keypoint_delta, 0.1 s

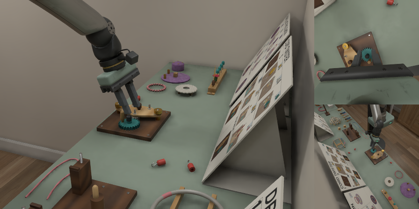R -71 394 843, 34 94 -3, -59 18 -79, 29. Camera 1260, 0 42 91, 100 0 0

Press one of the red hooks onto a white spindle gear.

R504512456515489517538490504
